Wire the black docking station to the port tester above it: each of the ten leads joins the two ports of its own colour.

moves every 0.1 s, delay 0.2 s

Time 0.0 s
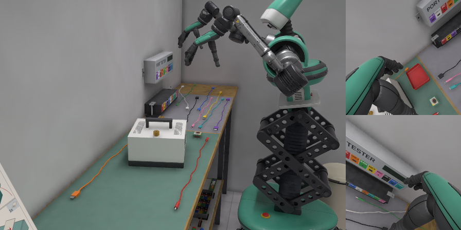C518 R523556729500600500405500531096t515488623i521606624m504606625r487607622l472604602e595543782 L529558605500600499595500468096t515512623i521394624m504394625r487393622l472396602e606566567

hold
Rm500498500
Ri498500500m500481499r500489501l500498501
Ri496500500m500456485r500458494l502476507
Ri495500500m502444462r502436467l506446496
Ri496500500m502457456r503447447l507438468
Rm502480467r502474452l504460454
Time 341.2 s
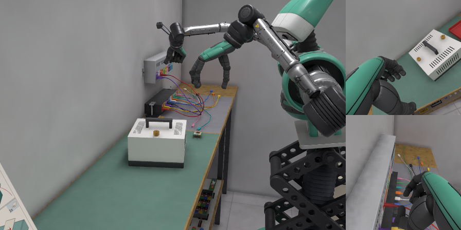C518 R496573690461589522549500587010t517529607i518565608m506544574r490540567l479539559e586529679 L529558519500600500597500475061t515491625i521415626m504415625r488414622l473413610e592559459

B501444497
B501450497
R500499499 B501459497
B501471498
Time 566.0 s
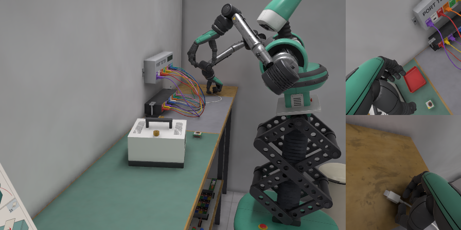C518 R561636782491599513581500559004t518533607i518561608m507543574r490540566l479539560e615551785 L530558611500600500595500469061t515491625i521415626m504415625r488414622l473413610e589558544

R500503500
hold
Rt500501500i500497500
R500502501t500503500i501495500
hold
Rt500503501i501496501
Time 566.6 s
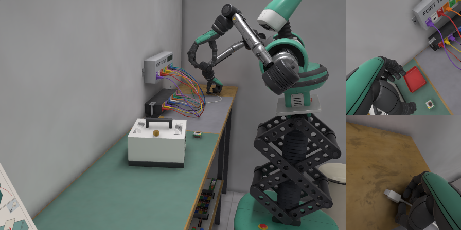C518 R561636782490599513581500559003t518533606i518560607m507543574r490540566l479539560e615551785 L530558611500600500595500469061t515491625i521415626m504415625r488414622l473413610e589559544

R501501501i500496501
Rt500502501i500496501
Rt500502500i500495500
Rt500499499i500499499
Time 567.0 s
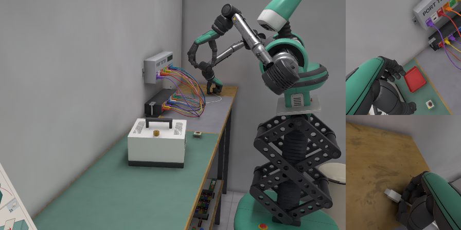C518 R561636782490599513581500559000t518537606i519555608m507543574r490540566l479539560e615551785 L530558611500600500595500469061t515491625i521415626m504415625r488414622l473413610e589559544

Rt500503498i501496498m500500499r500500499l500500499
R500499500t500505497i501494497m500500497r500500497l500500497
R500495500l501500497
R500491500i500496498m500500497r500500497
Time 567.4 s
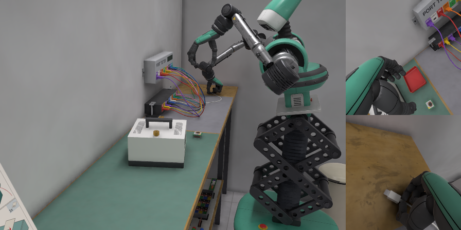C518 R561636782491599513581500559000t518537606i519553608m507543573r490540565l479539559e615551785 L530558611500600500595500469061t515491625i521415626m504415625r488414622l473413610e589559544

R500489500t500503499i500497499m500500497r500500497l501501498
R500489500i500498499m500500497l500500498
R500491500m500500497r500501498
Rl500501499
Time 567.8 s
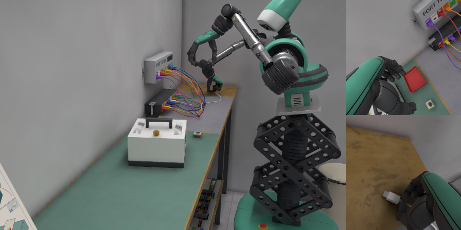C518 R561632782490599513581500559000t517537606i519552608m507543569r490540561l479540555e616550785 L530558611500600500595500469061t515491625i521415626m504415625r488414622l473413610e589559544

hold
hold
hold
R501497495501499500500i501496498
R502493488503498501500t501504498r499501499l500500499
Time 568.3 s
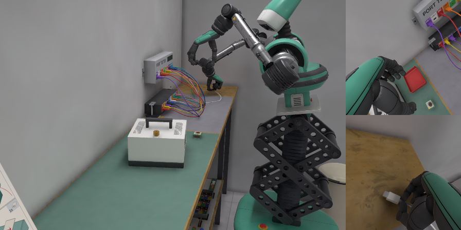C518 R561631783491599513581500559000t517537606i519553608m507543567r490541560l479541554e617550785 L530558611500600500595500469061t515491625i521415626m504415625r488414622l473413610e589559544

R504486478506496503500m500501499r499501498
R506481469508494505500m500501498l500500498
R506479462509492505500t500505498
R506479459509491505500r500501499
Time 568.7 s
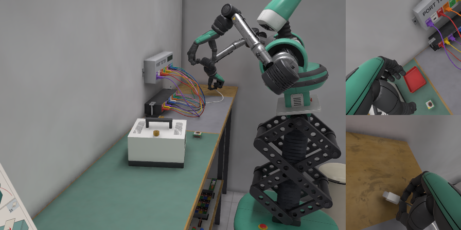C518 R562626774486597520578499563000t518537606i519552608m507544566r490542559l478541553e616548785 L530558611500600500595500469061t515491625i521415626m504415625r488414622l473413610e589559544

R505480458507489504500
R504481458506488503500e481484486
R503482458504487502500m500500501r500500501l500500501e478477481
R502484459502487502500r500499501e480472478
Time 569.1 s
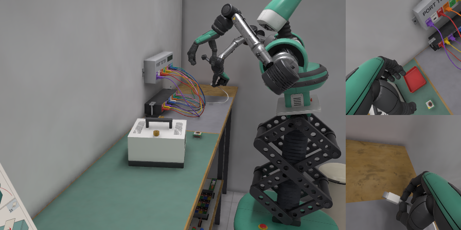C518 R564617757475593527567496574000t518537606i519552608m507544565r490542558l478541552e610543781 L530558611500600499595500469061t515491625i521415626m504415625r488414622l473413610e589558544

R501488465501488501500e483473478
R500490470500489499500e486481481
R499490469499487499500e487479477
R498491463499485500500l501500500e485479474
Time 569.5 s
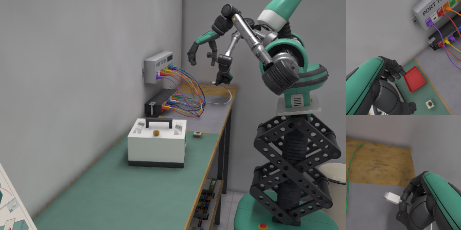C518 R564611742469592525553495585000t518537606i519552608m507544566r490542559l478541553e602533772 L530558611500600500595500469061t515491625i521415626m504415625r488414622l473413610e589559544

R498491459500484500500m500500499r500501499e483483471
R496491456500483500500l501500499e484480466
R495493456500483501500e485482466
R495494456500483503500i501495497m500500499r500500499e485489467
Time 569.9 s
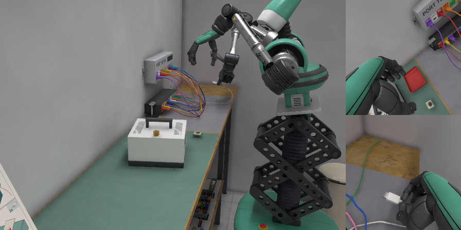C518 R562608725465592517532495595000t518537606i519552608m507544566r490542558l479541553e595524759 L530558611500600499595500469061t515491625i521415626m504415625r488414622l473413610e589559544

R494497456500483503500
R493498456500483503500
R493498458500483504500
R493498462499485504500l500501500
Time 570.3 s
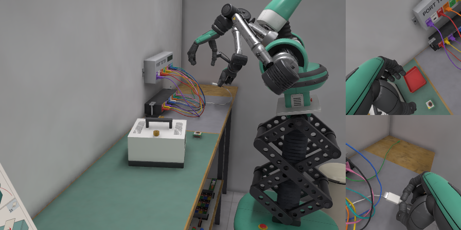C518 R559606706458590508508495600000t518537606i520552608m507544565r490542558l479541552e588522745 L530558611500600499595500469061t515491625i521415626m504415625r488414622l473413610e589559544

R495499472499489503500
R497499483499493501500
R499499492500496501500
hold
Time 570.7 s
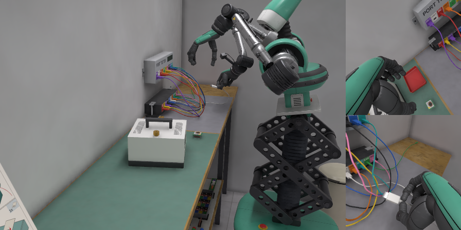C518 R557605693454589500492495600000t518537606i520552608m507544565r490542558l478542552e585522738 L530558611500600500595500469061t515491625i521415626m504415625r488414622l473413610e589559544

hold
hold
B500503500
R500500500 B499511502
B498523504
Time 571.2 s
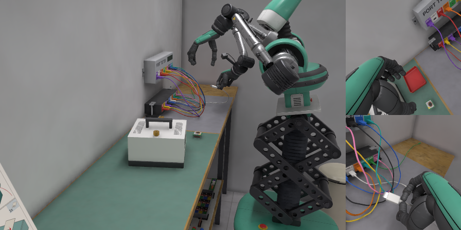C518 R557605693453588500491495599000t518537606i520552608m507544565r490542558l478542552e585521737 L530558611500600500595500469061t515491625i521415626m504415625r488414622l473413610e589559544

B496535506
B496542507
B495545507
B496544507
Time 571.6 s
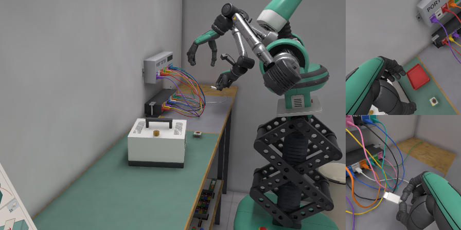C518 R554606682453588499489495599000t518537606i520552608m507544565r490542558l478542552e581522723 L529558600500600499595500470061t515491625i521415626m504415625r488414622l473413610e588559530

B496538506
B497529505
B498517503
R501500503499500500500
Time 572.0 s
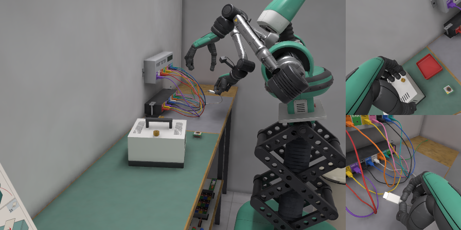C518 R550605662453588499488495599000t518537606i520552608m507544565r490542558l478542552e577522706 L526558579500600500596500472061t515491625i521415626m504415625r488414622l473413610e587559513

hold
hold
hold
R500499498
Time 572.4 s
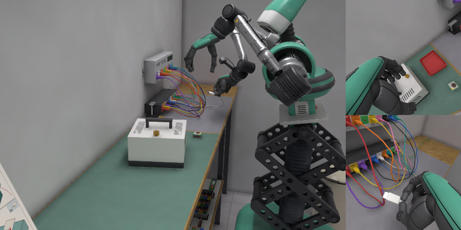C518 R550606660453588498487496599000t518537606i520552608m507544565r490542558l478542552e576522705 L526558577500600500596500472061t515491625i521415626m504415625r488414622l473413610e587559512

hold
hold
hold
hold
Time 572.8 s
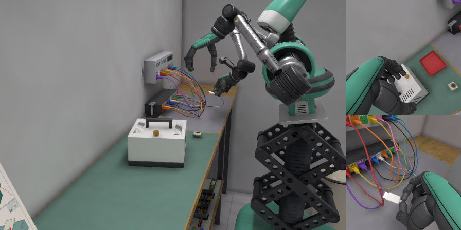C518 R550605659453588498487495599000t518537606i520552608m507544565r490542558l478542552e576522705 L526558577500600500596500472061t515491625i521415626m504415625r488414622l473413610e587559512

hold
R499500496500498500500
R499501492499495500500
R497501485498490501500
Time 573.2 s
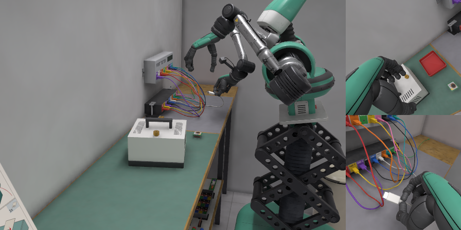C518 R550605659453588498487496599000t518537606i520552608m507544565r490542558l478542552e576522705 L526558577500600500596500472061t515491625i521415626m504415625r488414622l473413610e587559512

R496502480498486501500
R495502477497484501500
R495502475497483501500
R494502475497483501500
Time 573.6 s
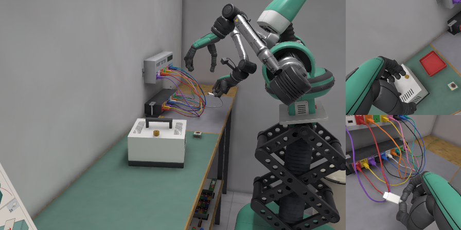C518 R548606652453588489472498596000t518537606i520552608m507544565r490542558l478542552e576522703 L526558577500600500596500472061t515491625i521415626m504415625r488414622l473413610e587559512

R494502475497483500500
R494502475497483500500t500505498m500500499r500501499l500500499
R494502475496482500500t501506497i501494496
R494503476496483500500t501507497i501493496
